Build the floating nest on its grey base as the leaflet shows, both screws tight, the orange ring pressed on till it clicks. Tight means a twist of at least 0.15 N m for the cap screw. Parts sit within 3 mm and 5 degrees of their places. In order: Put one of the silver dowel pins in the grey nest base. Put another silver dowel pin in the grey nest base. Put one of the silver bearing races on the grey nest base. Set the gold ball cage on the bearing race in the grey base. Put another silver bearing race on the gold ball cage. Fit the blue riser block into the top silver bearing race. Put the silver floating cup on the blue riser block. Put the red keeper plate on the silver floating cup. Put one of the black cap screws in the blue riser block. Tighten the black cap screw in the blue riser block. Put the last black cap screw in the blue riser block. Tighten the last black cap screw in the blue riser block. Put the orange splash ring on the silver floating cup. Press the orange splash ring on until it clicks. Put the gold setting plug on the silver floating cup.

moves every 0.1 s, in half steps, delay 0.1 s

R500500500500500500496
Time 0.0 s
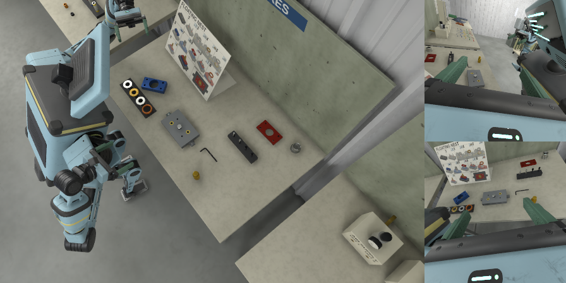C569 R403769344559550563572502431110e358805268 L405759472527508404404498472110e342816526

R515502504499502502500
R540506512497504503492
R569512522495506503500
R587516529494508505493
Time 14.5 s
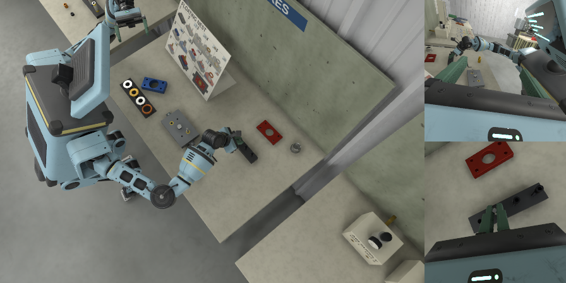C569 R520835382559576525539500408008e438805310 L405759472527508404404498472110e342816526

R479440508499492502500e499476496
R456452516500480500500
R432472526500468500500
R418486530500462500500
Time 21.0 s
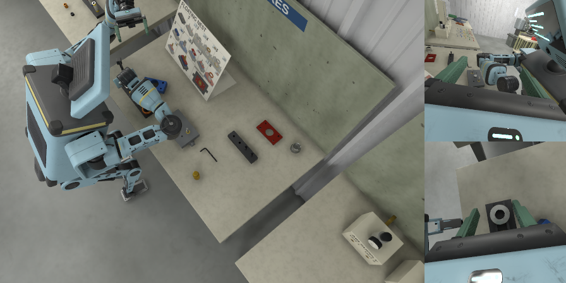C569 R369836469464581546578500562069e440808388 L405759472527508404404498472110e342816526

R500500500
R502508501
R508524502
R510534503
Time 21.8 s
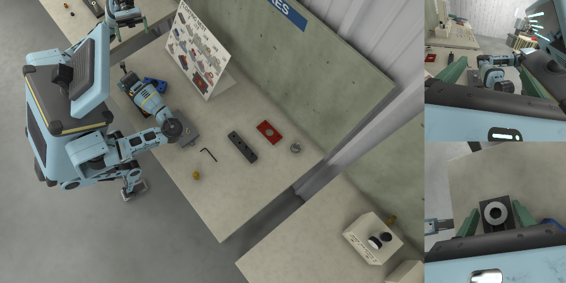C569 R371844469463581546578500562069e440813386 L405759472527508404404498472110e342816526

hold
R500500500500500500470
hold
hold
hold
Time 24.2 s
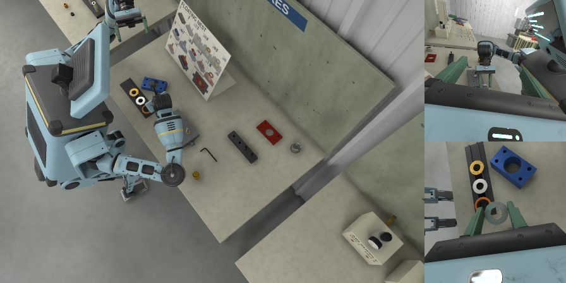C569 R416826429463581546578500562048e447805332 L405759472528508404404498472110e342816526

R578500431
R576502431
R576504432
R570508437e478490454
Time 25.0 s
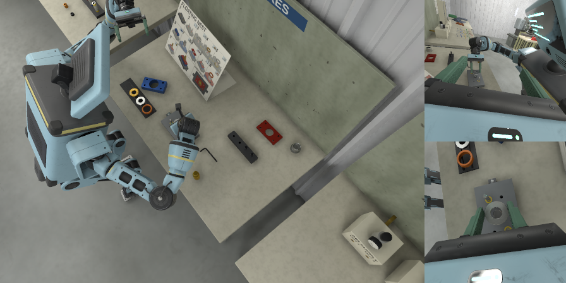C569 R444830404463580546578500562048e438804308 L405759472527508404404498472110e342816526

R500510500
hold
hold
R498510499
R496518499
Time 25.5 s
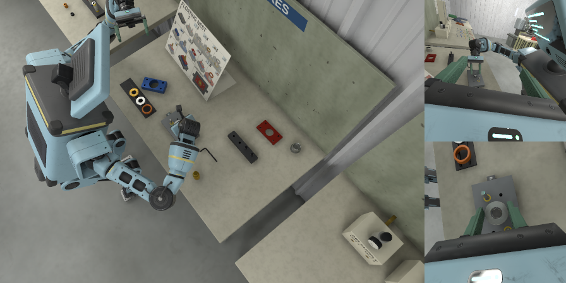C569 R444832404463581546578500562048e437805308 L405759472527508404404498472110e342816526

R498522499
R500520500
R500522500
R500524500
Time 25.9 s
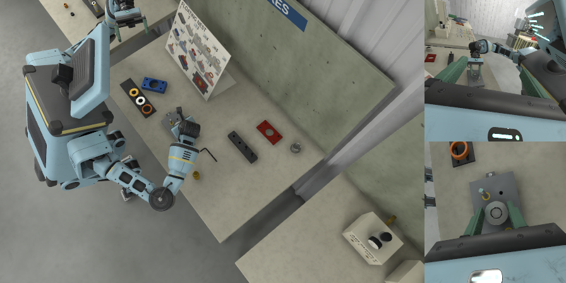C569 R443837404463581546578500562048e437806307 L405759472527508404404498472110e342816526

R500516500
hold
hold
R500500500498500499510
hold
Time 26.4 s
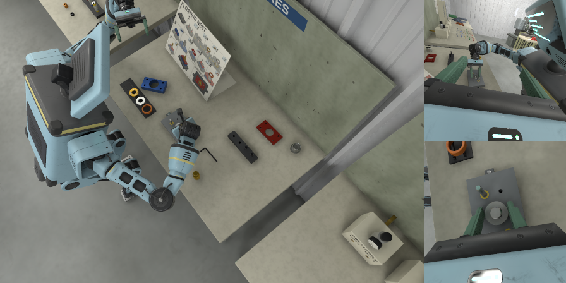C569 R443840404463581546578500562048e436807307 L405759472527508404404498472110e342816526

hold
hold
R500496500
R500480500
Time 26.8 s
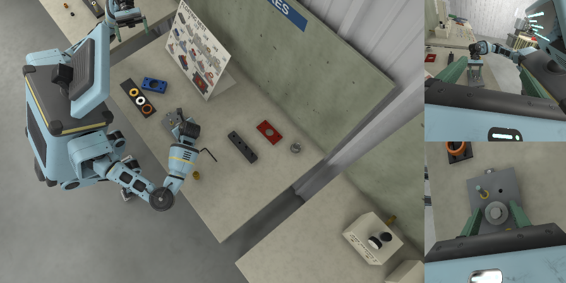C569 R443840404463581546578500562058e437807307 L405759472527508404404498472110e342816526

R495462503
R478454519500496500500
R456458535500490500503
R437472551501484498500e526496547
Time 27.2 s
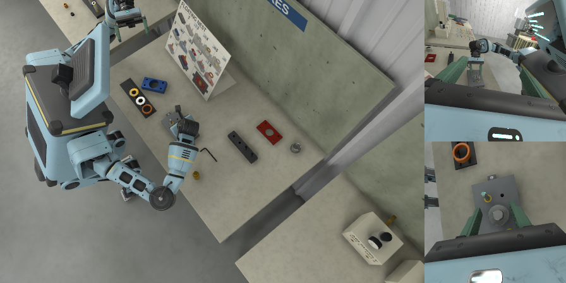C569 R441833405463581545578500563058e438805309 L405759472527508404404498472110e342816526

R426488560499482498504e529498558
R421496563498482499500
R421498563498482499505
R422500561499482498500
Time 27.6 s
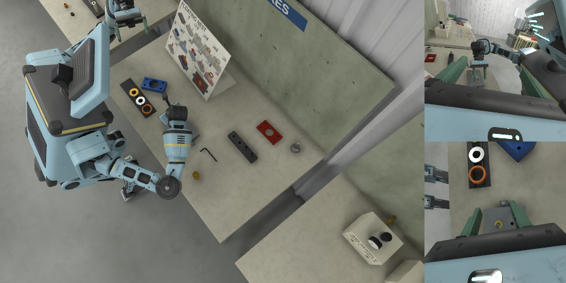C569 R426829417459582540569500572058e444806321 L405759472527508404404498472110e342816526

R421502563501482498506
R421500563500482500500
R421498563498482499500e513498593
R422500561499482498500e507492598
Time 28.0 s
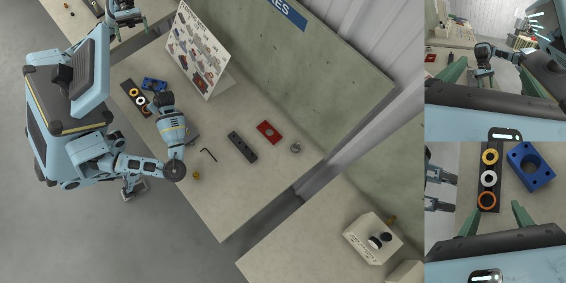C569 R409830431455583533559500581065e448808340 L405759472527508404404498472110e342816526

R424500561501482498503
R422500561501482498500
R424500561499482498500
R427504558498482499500
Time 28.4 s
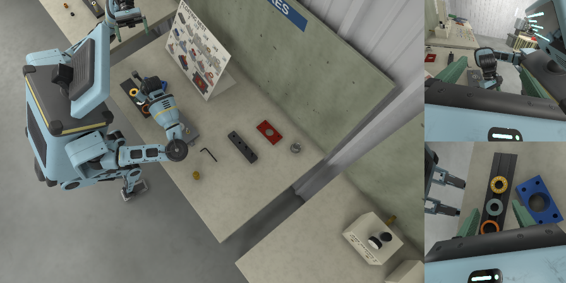C569 R392830444452584526547500588068e448806362 L405759472527508404404498472110e342816526

R436512550500484500500
R462526531
R486536511500498500500
R498526501
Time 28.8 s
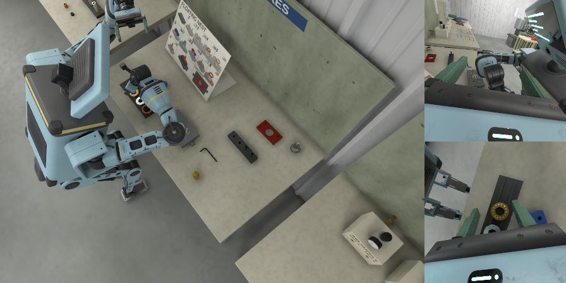C569 R380833454451585519537500593068e444807379 L405759472527508404404498472110e342816526

hold
hold
hold
R503516503
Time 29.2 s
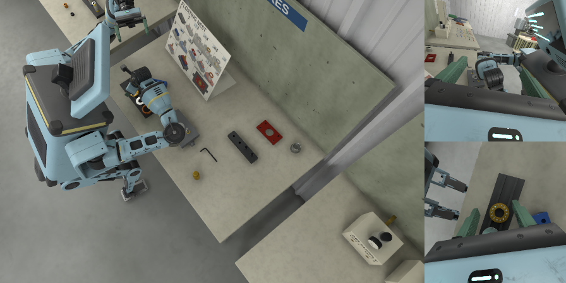C569 R379836454450585519537500593068e444809379 L405759472527508404404498472110e342816526

R505530506
R505536506
R503532503
R499520502
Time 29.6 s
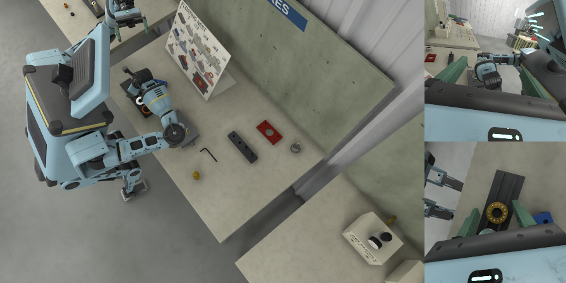C569 R380841455450585519537500593068e443812379 L405759472527508404404498472110e342816526

R500508500
R500500500
R500500500501500498472
hold
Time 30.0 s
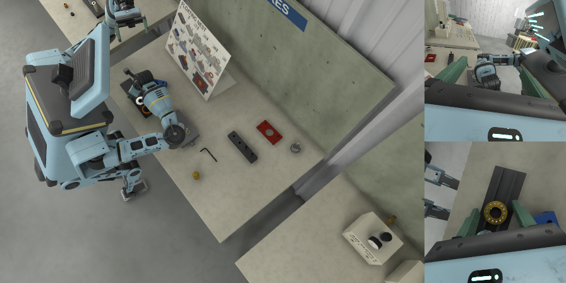C569 R380844455450585519537500593068e443814378 L405759472527508404404498472110e342816526

R500500500500500500500
hold
hold
hold
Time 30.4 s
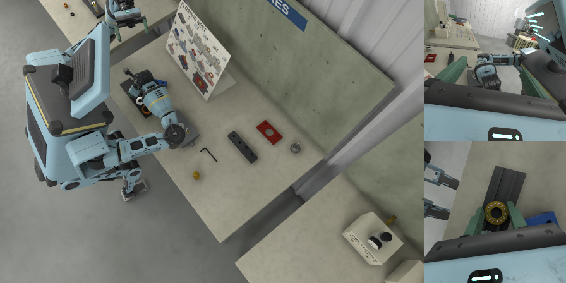C569 R380844455451585520537500593048e443814378 L405759472527508404404498472110e342816526

R500480500e504482501
R506460495500502500490
R527454479500508500500
R549462460500518500500
R566468446500524500500
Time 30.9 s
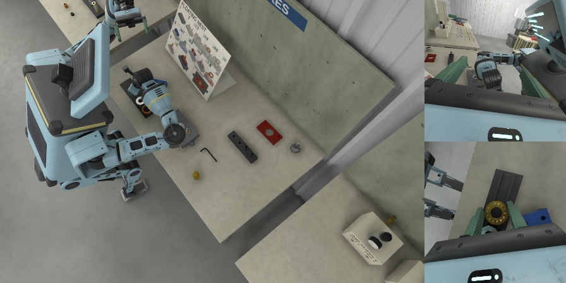C569 R382837454451585521539500592048e445809376 L405759472527507404404498472110e342816526

R574472440500526500500
R576474439500526500500
R576478439500526500500
R576482439498526501500e500484398
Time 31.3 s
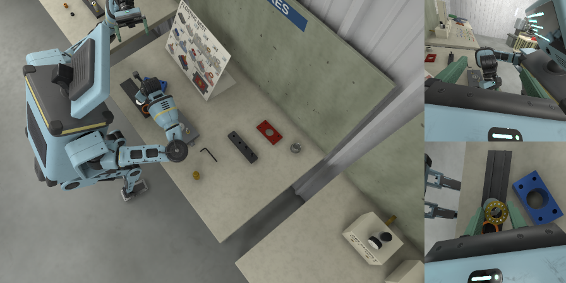C569 R397831441456585530556499583048e449807356 L405759472527508404404498472110e342816526

R577486437498526501500
R579486437500528500500
R579490437500528500500
R579492437498528499500
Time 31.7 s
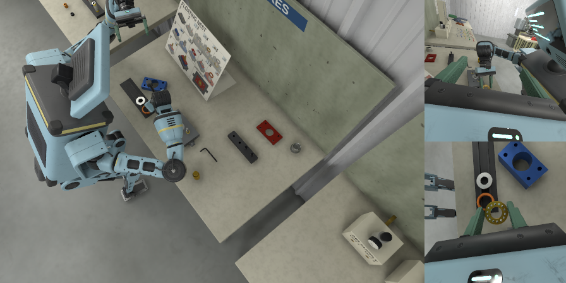C569 R414827428463584539572500569048e448804334 L405759472528508404404498472110e342816526

R579496437498528499500
R579498437500528500500
R577502437500526500500
R571506443499524498500e468486437
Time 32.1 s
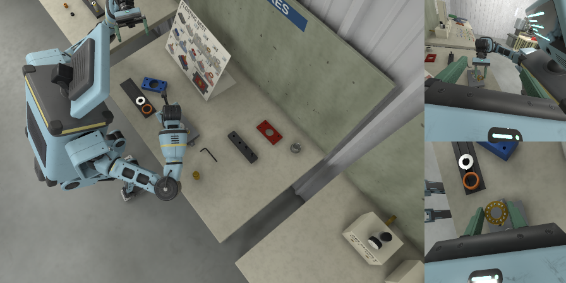C569 R431826414472584545585500553048e442802316 L405759472528508404404498472110e342816526

R560514453499520498500
R535526473500512500500
R514536489
R502526499
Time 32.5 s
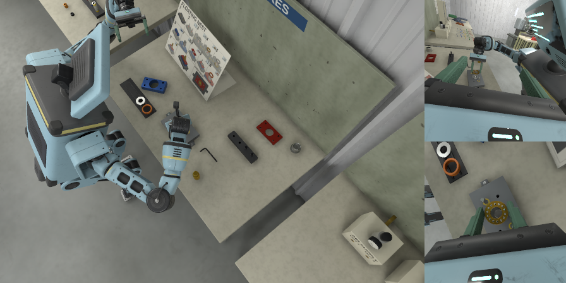C569 R443829405479585549592500540048e436801305 L405759472527508404404498472110e342816526

hold
hold
hold
R500508500
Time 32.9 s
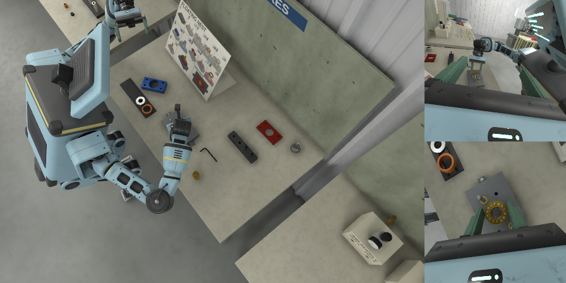C569 R444832404479585549592500540048e435802304 L405759472527508404404498472110e342816526

R501518498
R501520498
R500518500
R500518500
